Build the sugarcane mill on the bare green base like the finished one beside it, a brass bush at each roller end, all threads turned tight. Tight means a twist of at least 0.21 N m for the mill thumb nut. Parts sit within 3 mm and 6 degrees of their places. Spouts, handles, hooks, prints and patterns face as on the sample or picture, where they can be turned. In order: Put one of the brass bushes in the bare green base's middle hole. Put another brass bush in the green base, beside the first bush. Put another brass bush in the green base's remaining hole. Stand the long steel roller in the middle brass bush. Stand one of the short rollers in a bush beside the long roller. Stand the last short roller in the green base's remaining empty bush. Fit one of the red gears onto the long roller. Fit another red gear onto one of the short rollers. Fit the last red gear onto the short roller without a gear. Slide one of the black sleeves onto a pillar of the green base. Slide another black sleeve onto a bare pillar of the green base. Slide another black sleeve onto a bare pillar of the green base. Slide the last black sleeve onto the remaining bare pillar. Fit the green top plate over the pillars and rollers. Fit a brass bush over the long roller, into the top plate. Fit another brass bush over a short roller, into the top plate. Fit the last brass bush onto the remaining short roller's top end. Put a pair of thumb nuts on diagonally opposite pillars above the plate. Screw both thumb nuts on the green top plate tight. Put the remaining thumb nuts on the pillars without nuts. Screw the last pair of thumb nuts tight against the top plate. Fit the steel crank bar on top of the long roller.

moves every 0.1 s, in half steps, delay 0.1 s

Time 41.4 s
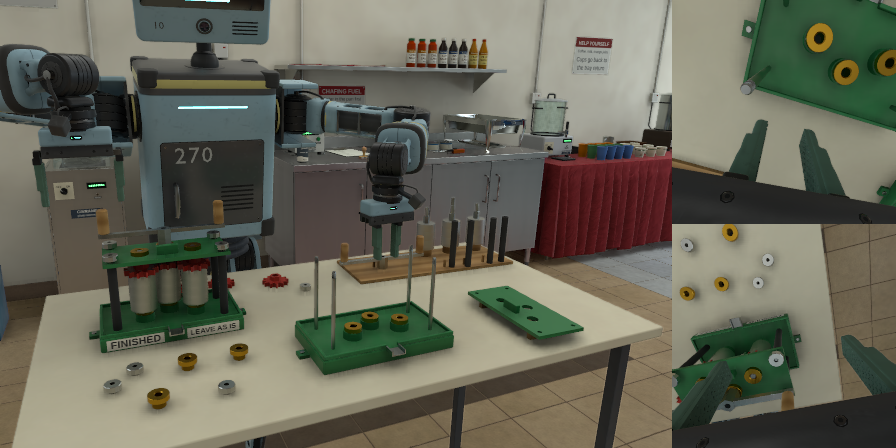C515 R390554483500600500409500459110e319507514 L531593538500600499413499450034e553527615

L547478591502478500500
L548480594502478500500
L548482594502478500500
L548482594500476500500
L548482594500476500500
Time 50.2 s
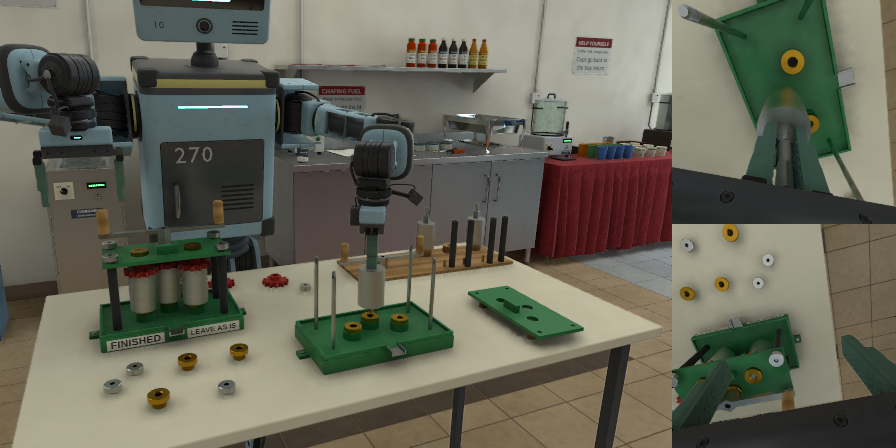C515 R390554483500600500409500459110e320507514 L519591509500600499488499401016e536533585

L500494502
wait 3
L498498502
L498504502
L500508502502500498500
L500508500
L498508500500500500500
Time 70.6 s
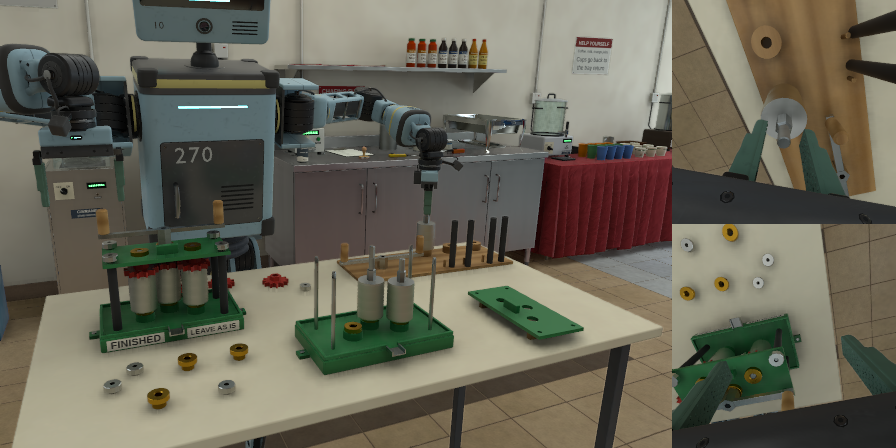C515 R390554483500600500409500459110e320507514 L570599642499600499485499401034e526520702

L500530500
L500516500
hold
hold
L500500500500500500466
hold
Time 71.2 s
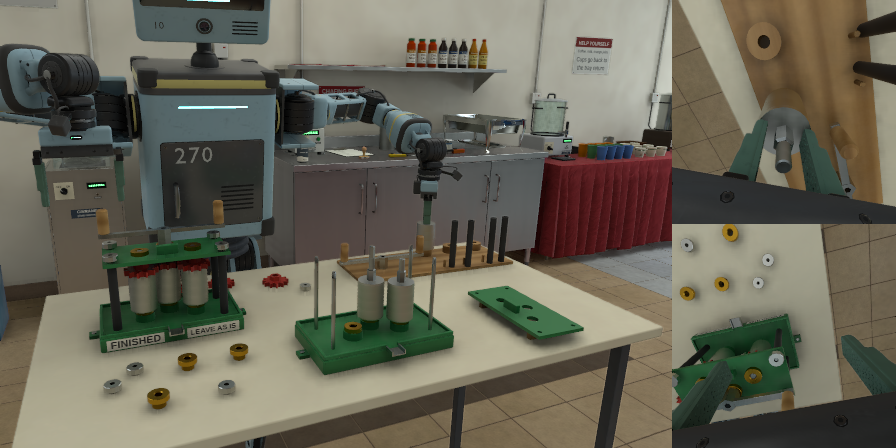C515 R390554483500600500409500459110e320507514 L570603642500600499485499401034e527520701

hold
hold
hold
hold
L500478500
L500456500
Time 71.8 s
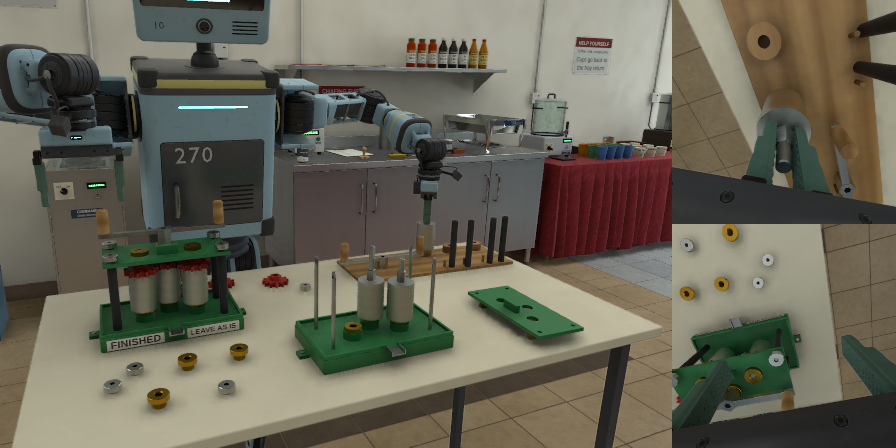C515 R390554483500600500409500459110e320507514 L570603642499600499485499401016e527520701

L497426493e488496510
L493404484500502500500e490498508
L485402464500506500500e502496498
L477412444500508500500e517496485
L471430423498510500500e532500472
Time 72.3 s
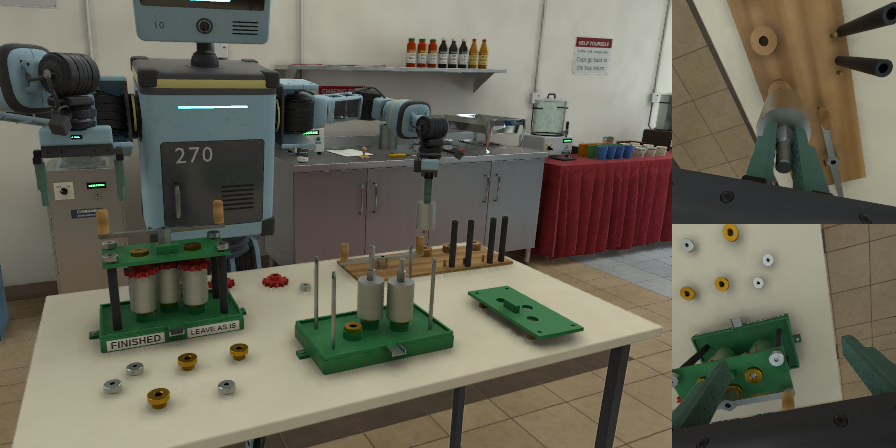C515 R390554483500600500409500459110e320507514 L567583637499600500482500402016e527519701

L465448409498514498500e545504458
L460462404500514498500e551506449
L459470402500514500500
L459474400500516502500
L459472400498516500500
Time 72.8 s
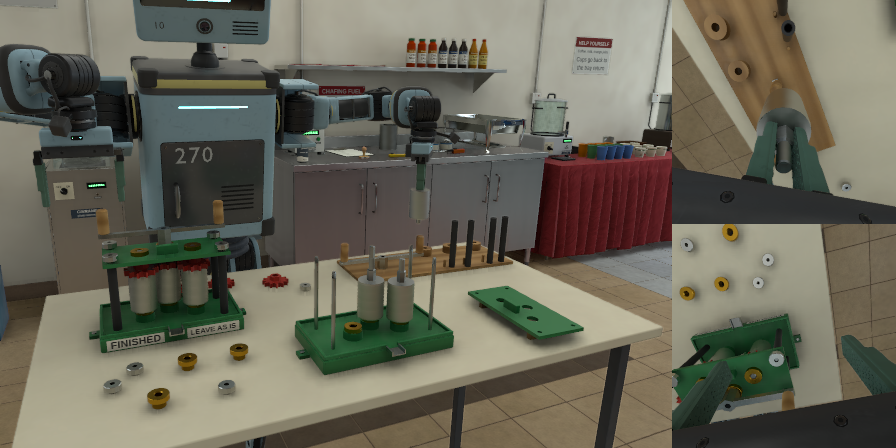C515 R390554483500600500409500459110e319507514 L557572613499600500470500405016e541520686

L459474402498514500500
L461474402500514500500
L461474402500514500500
L459474402500514500500
L461474402498514500500
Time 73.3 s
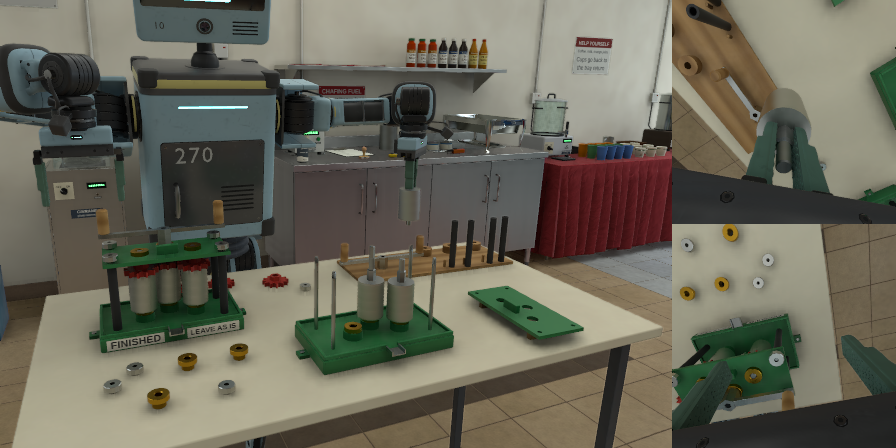C515 R390554483500600500409500459110e320507514 L546566586499600500457500410016e553523659

L461474402498516500500e520498394
L459474402500516500500e512494390
L459472402500514500500e503494386
L459474402500514500500e496494391
L461474402498514500500e487490395
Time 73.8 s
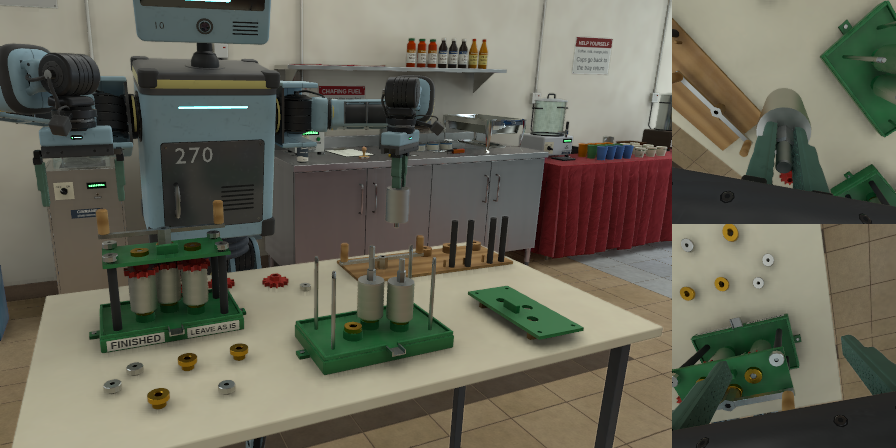C515 R390554483500600500409500459110e320507514 L535559559500600500445500417016e555522629

L459476402498514500500e480490396
L458472404498514500500e474486399
L458476404500516500500e467476401
L461472402500516500500e460464408
L461470402498514500500e449468408
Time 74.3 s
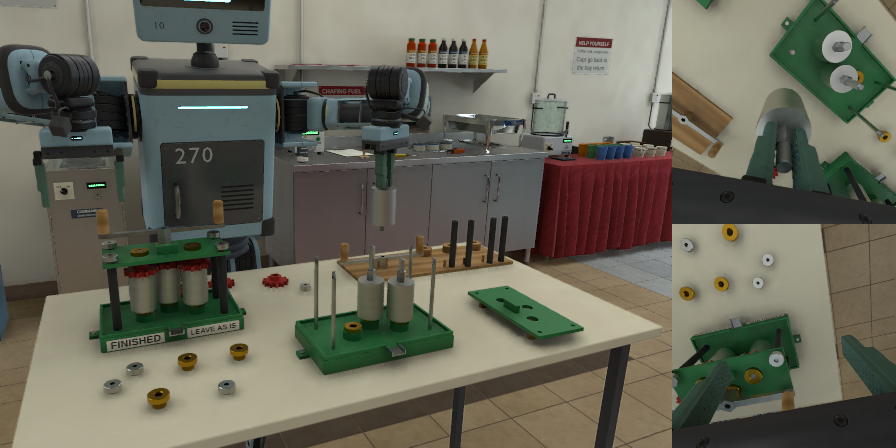C515 R390554483500600500409500459110e320507514 L524554532500600500433500425016e547517601

L460474404498514500500e443476411
L459482402500516500500e434482413
L460498404500514500500e430490414
L465522413498512500500e435504428
L474548429498510500500e446518444
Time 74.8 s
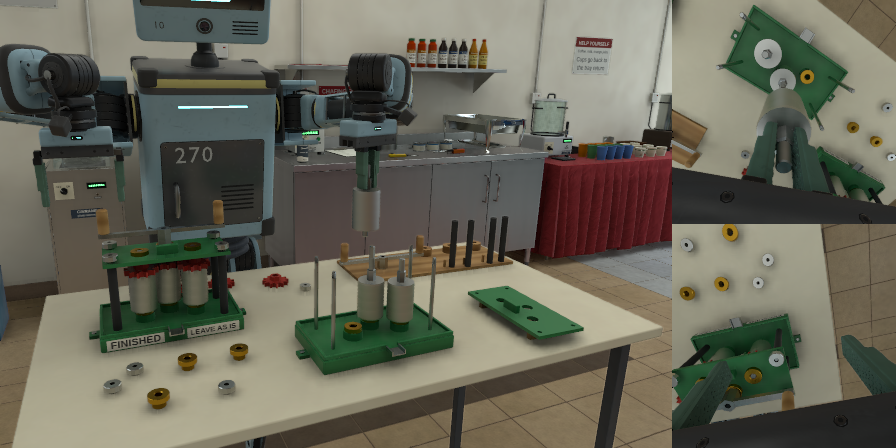C515 R390554483500600500409500459110e320507514 L513551505500600500424500435016e530514577

L484576456500508500500e464534464
L492592478e485544485
L500602492e497550495
L500600500e502550500
L502584502e502542502
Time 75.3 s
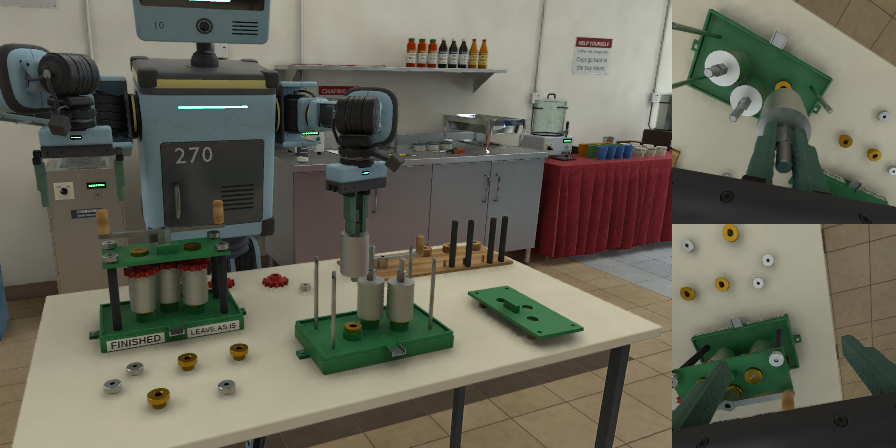C515 R390554483500600500409500459110e320507514 L510575496500600499421499439016e525526573

L502566502e498534502
L500546502e498524502
L498530502e498514500
L500512500e498506500
L500500502
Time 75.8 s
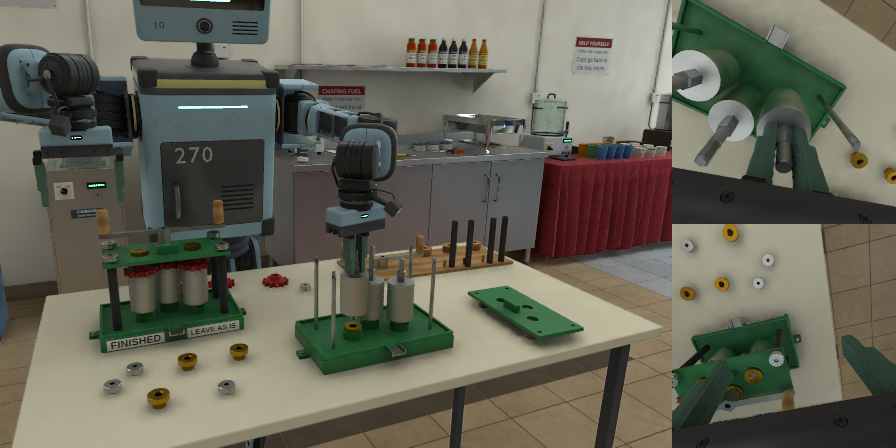C515 R390554483500600500409500459110e320507514 L510591496500600499421499439016e524532573

L500494502
hold
hold
hold
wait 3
L498498502
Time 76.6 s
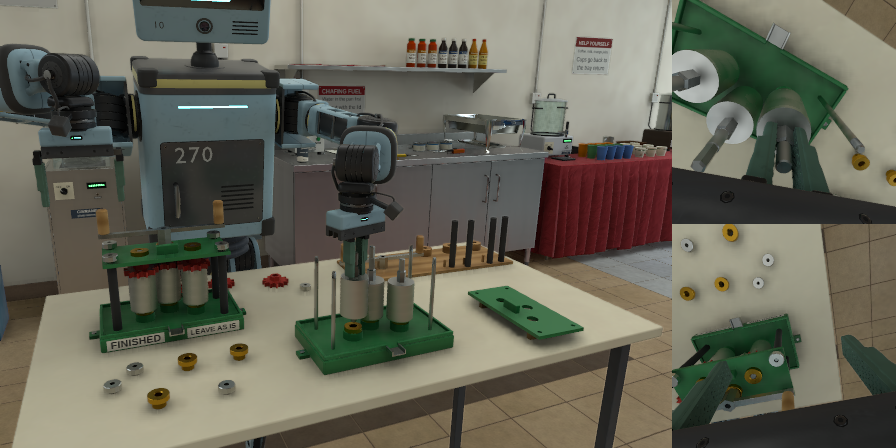C515 R390554483500600500409500459110e320507514 L510591496500600499421499439016e524532573

L498504502500498500500
L500508502
L500508502
L498506502
L498506500
